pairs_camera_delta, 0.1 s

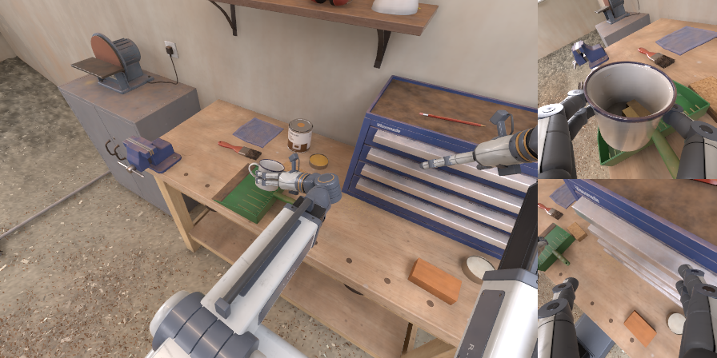R 448 -38 614, -12 13 98, 99 -6 12, 126, tips 0 -75 146, 12 74 147, -12 74 147. L 2 -14 865, -64 -16 75, 77 -12 63, 74, tips 0 48 146, 12 -43 147, -12 -44 147. Camera 769, 0 -69 -72

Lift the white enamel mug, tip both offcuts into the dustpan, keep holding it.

R: position x=+0 y=+0 z=+0 | L: position x=-55 y=-9 z=+16 rotation rx=-4.5 ry=-4.3 rz=-0.1 grip=-14 thumb thumb_x=+0 thumb_y=-24 thumb_z=-3 index index_x=+0 index_y=+20 index_z=-2 middle middle_x=+0 middle_y=+20 middle_z=-2
